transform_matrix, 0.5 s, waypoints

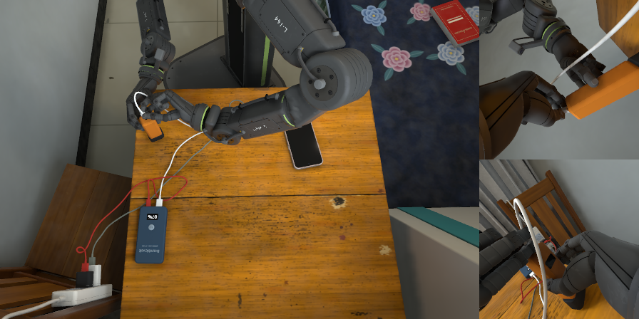R 355 262 733, 12 96 -26, 99 -11 2, 30, tips 13 17 105, 20 60 106, 6 59 106, -8 36 47, -18 35 43. L 351 272 793, 97 -22 -9, 20 96 -18, 0, tips 6 -36 103, 19 -44 105, 4 -49 105, -9 -36 47, -18 -35 43. Base. Camera 364 714 1551, -17 -29 -94, -85 53 0
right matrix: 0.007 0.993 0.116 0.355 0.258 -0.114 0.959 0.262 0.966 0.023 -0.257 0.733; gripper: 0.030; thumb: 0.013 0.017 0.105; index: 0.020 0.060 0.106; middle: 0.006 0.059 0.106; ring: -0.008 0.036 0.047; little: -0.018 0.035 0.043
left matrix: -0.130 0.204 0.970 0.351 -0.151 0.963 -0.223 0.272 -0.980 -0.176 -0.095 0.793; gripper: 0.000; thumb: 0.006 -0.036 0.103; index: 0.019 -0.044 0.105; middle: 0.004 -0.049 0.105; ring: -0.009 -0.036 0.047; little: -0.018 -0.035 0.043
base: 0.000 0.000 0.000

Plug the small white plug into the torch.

right matrix: 0.012 0.993 0.115 0.356 0.262 -0.114 0.958 0.260 0.965 0.019 -0.262 0.733; gripper: 0.014; thumb: 0.012 0.027 0.103; index: 0.020 0.057 0.105; middle: 0.005 0.054 0.104; ring: -0.008 0.035 0.049; little: -0.018 0.034 0.045
left matrix: -0.140 0.203 0.969 0.351 -0.138 0.965 -0.222 0.274 -0.981 -0.164 -0.107 0.789; thumb: 0.007 -0.036 0.103; index: 0.019 -0.045 0.105; middle: 0.005 -0.049 0.105
